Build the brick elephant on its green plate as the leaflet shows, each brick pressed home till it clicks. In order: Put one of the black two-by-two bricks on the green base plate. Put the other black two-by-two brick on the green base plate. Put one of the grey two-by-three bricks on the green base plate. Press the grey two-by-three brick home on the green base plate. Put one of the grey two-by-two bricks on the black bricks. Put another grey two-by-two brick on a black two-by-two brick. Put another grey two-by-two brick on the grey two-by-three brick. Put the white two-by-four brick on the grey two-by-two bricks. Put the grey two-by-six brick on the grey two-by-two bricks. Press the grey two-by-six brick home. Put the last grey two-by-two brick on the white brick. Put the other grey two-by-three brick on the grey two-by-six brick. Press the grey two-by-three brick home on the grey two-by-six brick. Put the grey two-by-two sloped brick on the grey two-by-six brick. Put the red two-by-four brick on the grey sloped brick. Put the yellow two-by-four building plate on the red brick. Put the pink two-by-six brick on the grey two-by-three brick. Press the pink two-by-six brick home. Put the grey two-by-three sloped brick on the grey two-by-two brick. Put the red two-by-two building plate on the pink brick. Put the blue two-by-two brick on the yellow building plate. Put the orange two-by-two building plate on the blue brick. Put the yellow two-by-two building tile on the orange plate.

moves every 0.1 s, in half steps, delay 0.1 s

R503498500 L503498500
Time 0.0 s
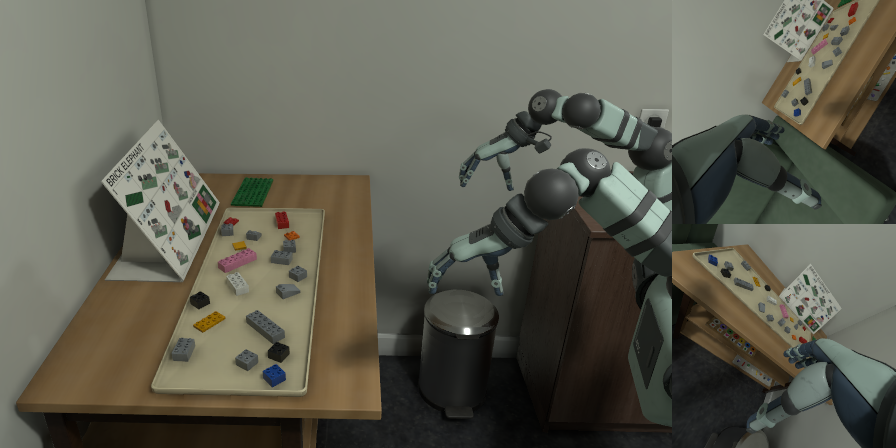C528 R583634548500600500403500523081t513490603i518589604m503590605r489590602e668613549 L554631449500600500597500476081t513510603i518411604m503411605r489410602e632616427

R503496500 L503496500
R503486500e497488500 L503486500e497488500
R501474501e497474503 L501474501e497474497
R503462500e499462501 L503462500e499462499
R503454500e497460494 L503452500e497460509
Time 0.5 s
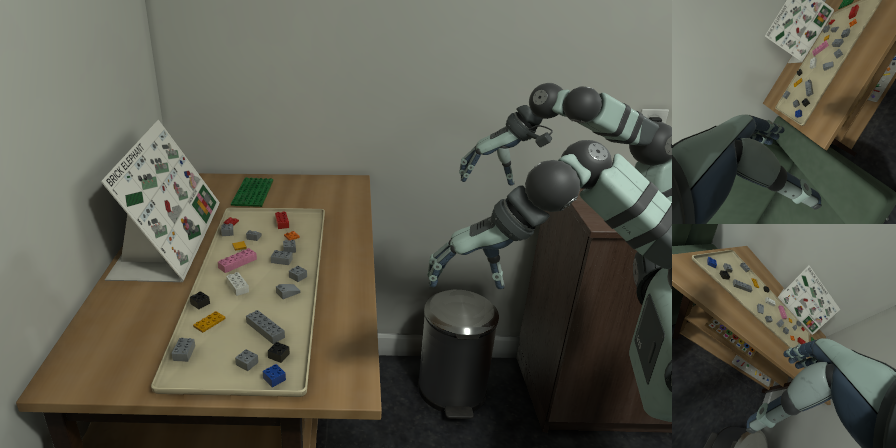C528 R583629548500600500403500523081t513490603i518589604m503590605r489590602e667610549 L554627449500600500597500476081t513510603i518411604m503411605r489410602e632613428

R503446500e494458489 L503446500e495460520
R501452501e494460495 L500452500e495460511
R501456499e494460497 L500456500e497460506
R501460499e499460501 L503460500e499460499
R503460500e499460501 L503460500e497460497
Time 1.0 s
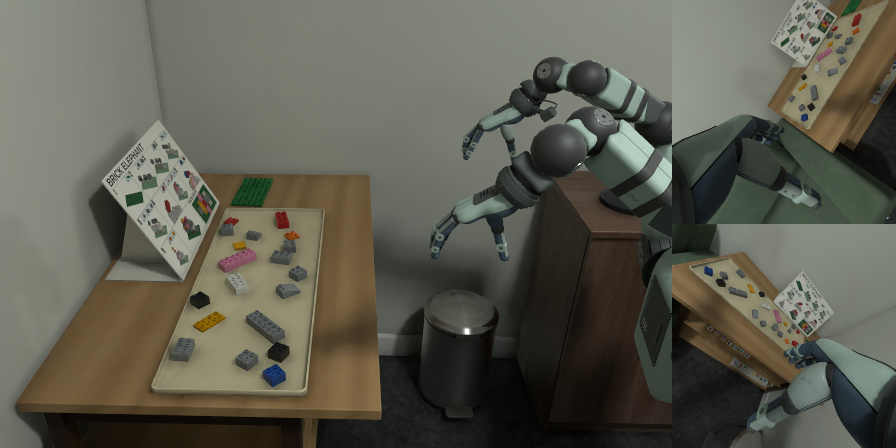C528 R583616548500600500403500523081t513490603i518589604m503590605r489590602e667599547 L554614449500600500597500476081t513510603i518411604m503411605r489410602e631602430

R504460501e499460501 L504458498e497460500
R503458500e497460500 L503458500e497460500
R503456500e496460499 L503456500e497460503
R501458499e497460500 L503458500e497460500
R501458499e497460500 L503458500e497460500
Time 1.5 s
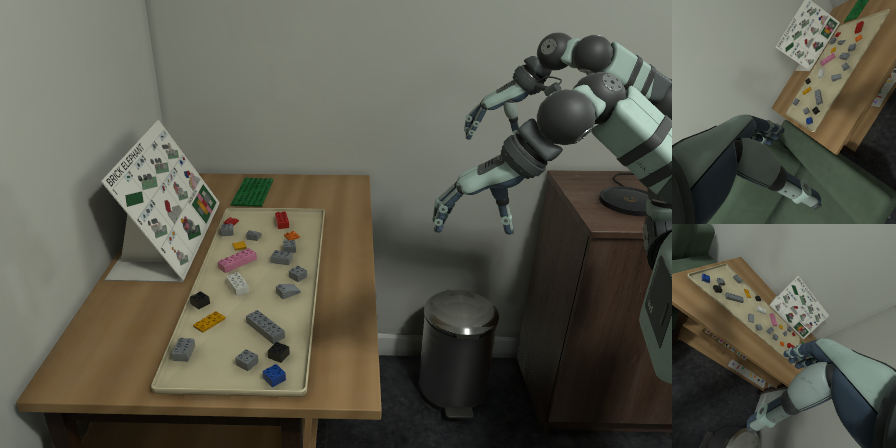C528 R583605548500600500403500523081t513490603i518589604m503590605r489590602e667587547 L554603449500600500597500476081t513510603i518411604m503411605r489410602e631590430

R501458501e499458501 L503458500e497460500
R503458500e499460501 L503458500e497460500
R504464501e499460507 L501464501e498460493
R503474500e502464513 L503474500e501464482
R503488500e500480508 L503486500e500480486
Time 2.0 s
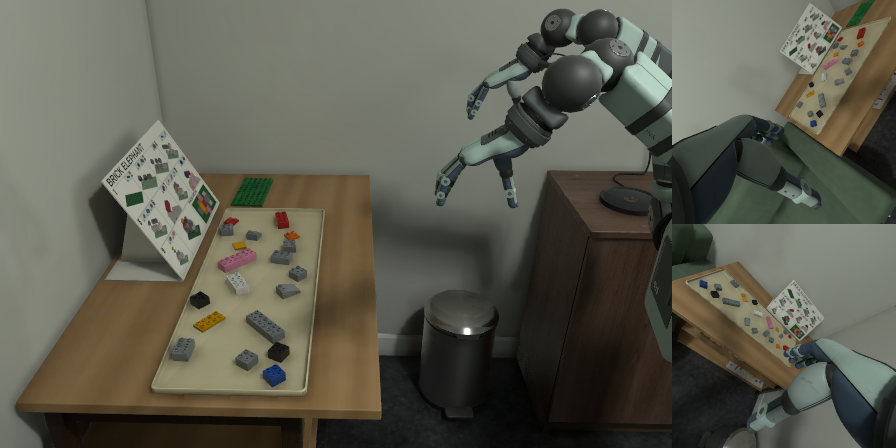C528 R583595548500600500403500523081t513490603i518589604m503590605r489590602e667576548 L554592449500600500597500476081t513510603i518411604m503411605r489410602e631579429

hold
hold
hold
hold
hold
B502498502
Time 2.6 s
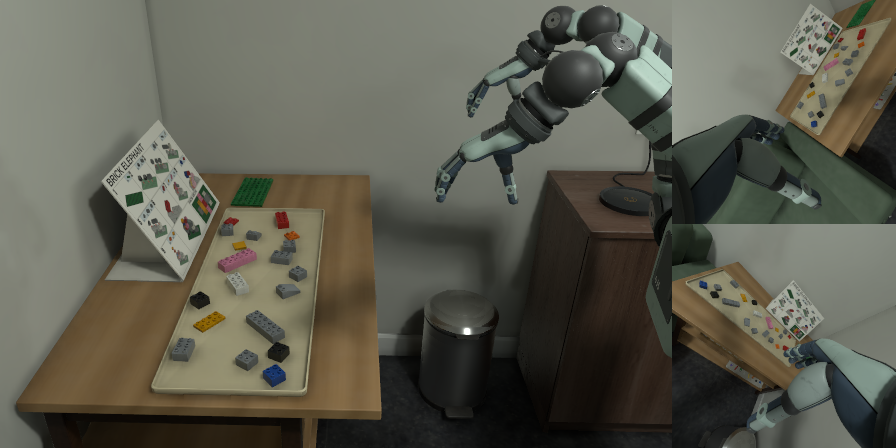C528 R583594548500600500403500523081t513490603i518589604m503590605r489590602e668573549 L554592449500600500597500476081t513510603i518411604m503411605r489410602e632576427

B508495507
B516490513
R496502504 B524486518
B531481524
B538477529
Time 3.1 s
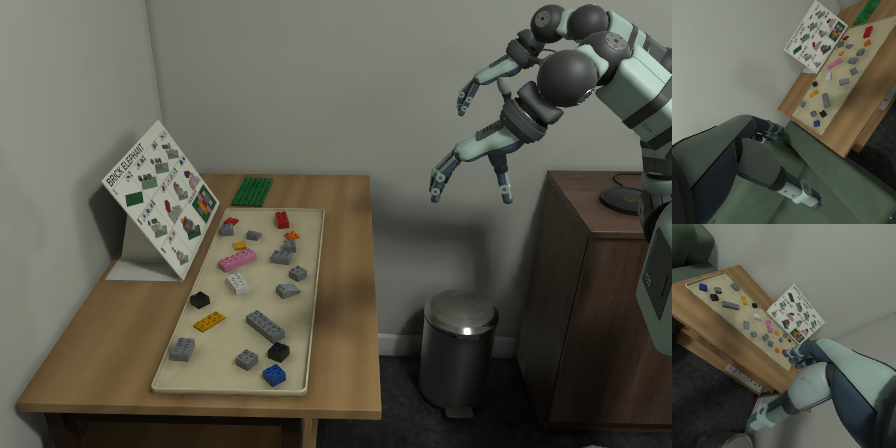C528 R576594549500600500402500519081t513490603i518589604m503590605r489590602e660573553 L551591449500600500598500480081t513510603i518411604m503411605r489410602e628576431

B543474534
B548472538
B552470541
B555468543
B558467545
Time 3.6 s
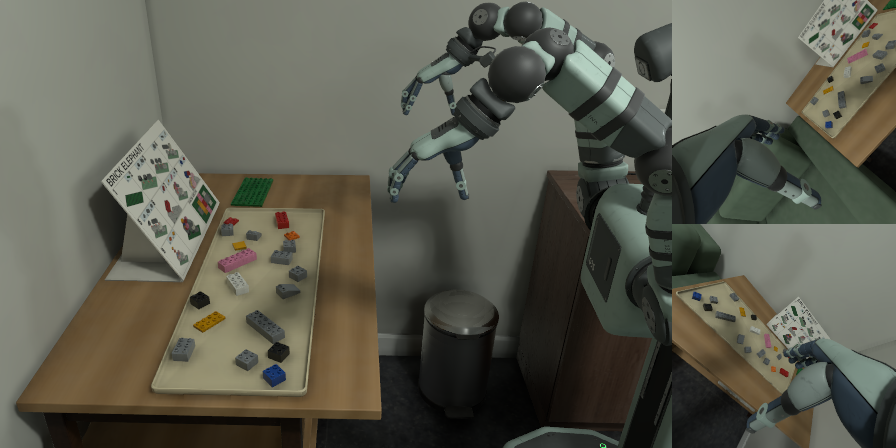C528 R546594553500600500400500506081t513490603i518589604m503590605r489590602e629573568 L535591450500600500600500493081t513510603i518411604m503411605r489410602e614576442

B560466547
B560465547
B558466546
B556467545
B554469543
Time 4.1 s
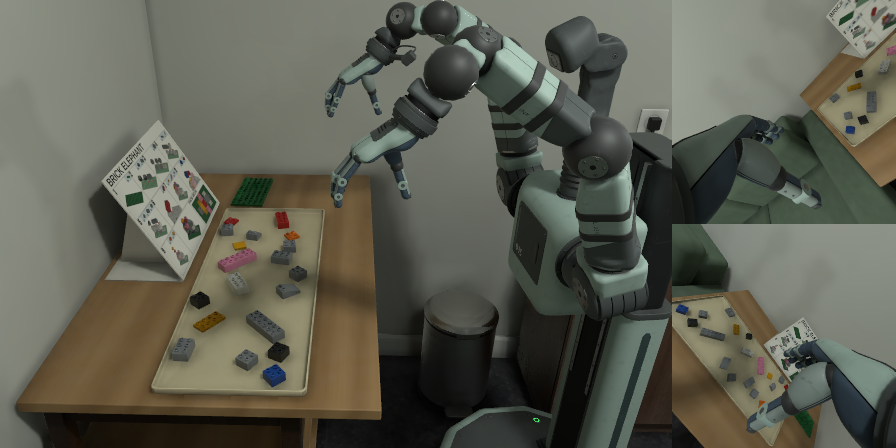C528 R507594551500600500401500488081t513490603i518589604m503590605r489590602e587573580 L514592448500600500599500511081t513510603i518411604m503411605r489410602e594576454

B550471539
B545473535
B540476532
B534479528
B528483522
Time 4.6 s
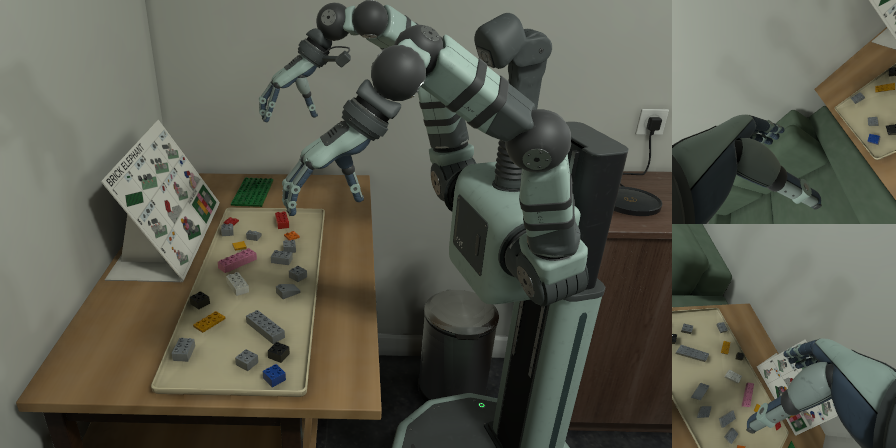C528 R476594544500600500403500474081t513490603i518589604m503590605r489590602e551573585 L497591443500600500597500525081t513510603i518411604m503411605r489410602e576576461

B520488516
B513492510
hold
hold
hold
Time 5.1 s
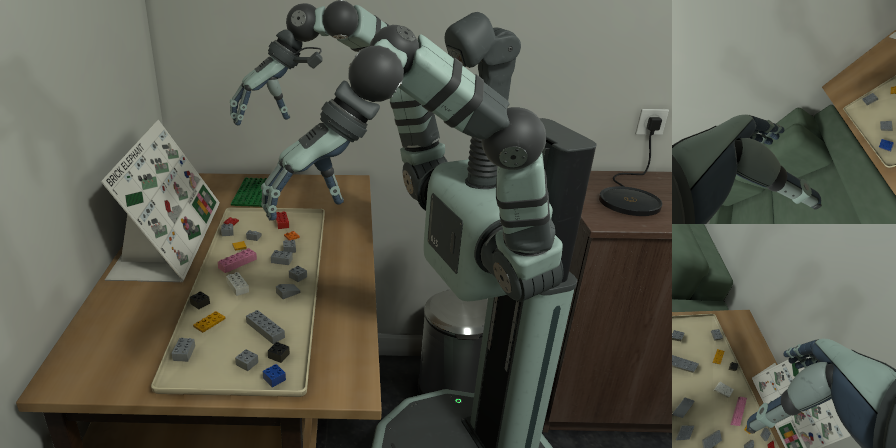C528 R464594541500600500405500469081t513490603i518589604m503590605r489590602e537573586 L491591441500600500595500530081t513510603i518411604m503411605r489410602e569576463

hold
hold
hold
hold
hold
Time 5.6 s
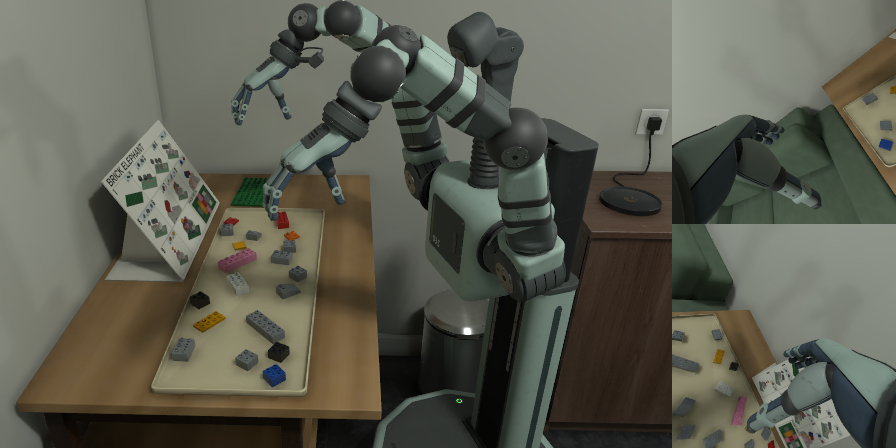C528 R465594541500600500405500469081t513490603i518589604m503590605r489590602e537573585 L492592441500600500595500530081t513510603i518411604m503411605r489410602e569576463

hold
hold
hold
Rr500499500
Ri501500500m501500500r500485501
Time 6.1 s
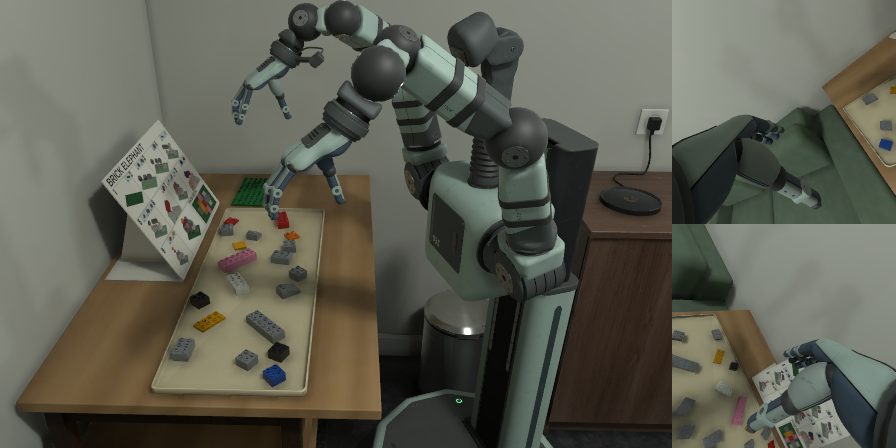C528 R465594541500600500405500469081t513490603i518589604m503590605r489590602e537573585 L492591441500600500595500530081t513510603i518411604m503411605r489410602e569576463

Ri502500500r501459492
Rm502500500r502447467
Rr502461457
Rr502482465
Rr501497484
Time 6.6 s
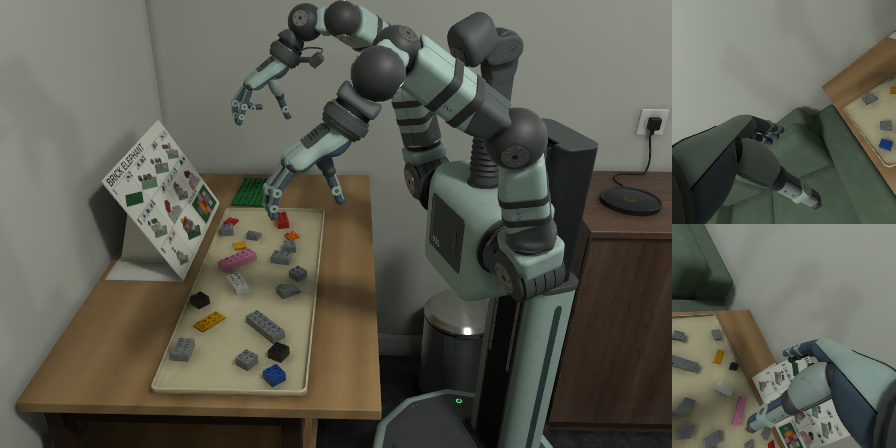C528 R465594541500600500405500469081t513490603i520589604m505590605r491536575e537573585 L492591441500600500595500530081t513510603i518411604m503411605r489410602e569576463

Rr500499494
Rr500500496
R497502500500498500500r500501496 L507502496500498500500
R490508496500496500500 L514510485500496500500
R470526488500488500500 L530526462500492500500e548500460
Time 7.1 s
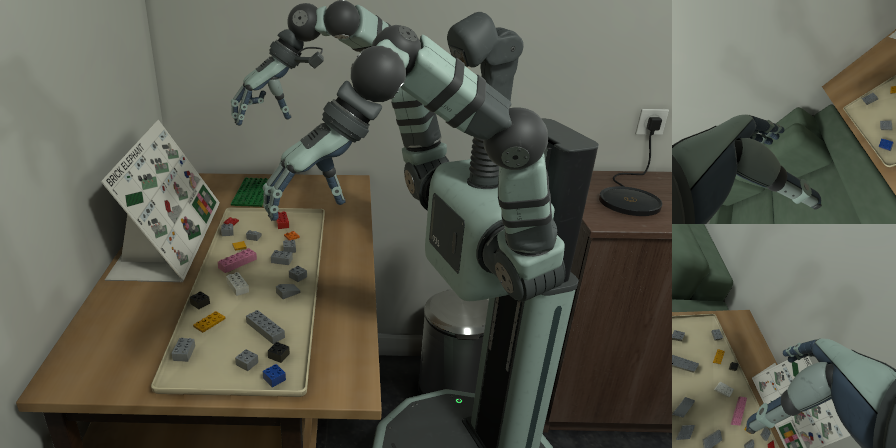C528 R465594541500600500405500468081t513489603i520589604m505590605r492533557e536573585 L492592440500600500595500531081t513510603i518411604m503411605r489410602e570576463

R447544481500478500500 L546546439500486500500e567508437
R427560473500472500500 L550564432501484501500e559528413
R413574468500468500500t500501500i500496501m500499500 L546578436500484500500e551546402
R405580466499466501500t500505501i500492501m500495500 L533584456500488500500e540550414
R407582468499466501500t500508501i500490501m500492500 L518584481
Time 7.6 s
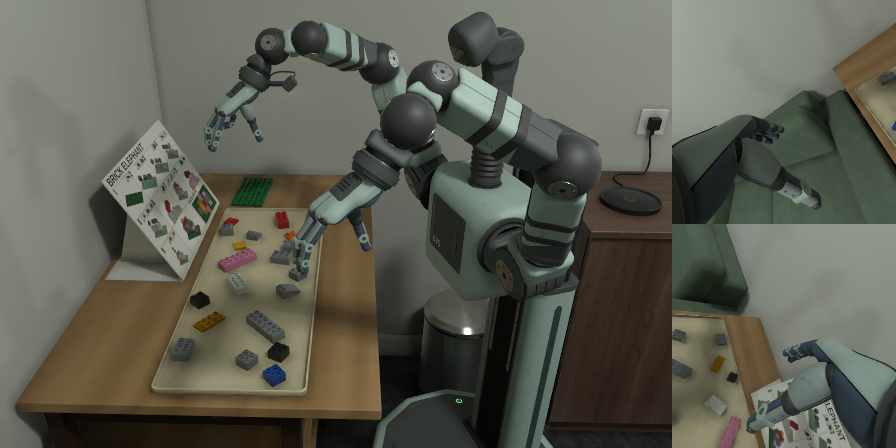C528 R448607534501600501414501449081t513490603i520588605m505590605r492534555e522579586 L503606425500600500591500542081t513510603i518411604m503411605r489410602e584581444

R416582473499468501500t500510501i500490500m500489500 L507582498
R426582477499470501500t500511500i500490500m500489500 L504582504
R444582483499478501500t500511500i500489500m500489500 L502582504
R466582490500486500500t500511500i500495500m500489500 L501582501
R486578498t500506500i500496500m500495500 L503570503
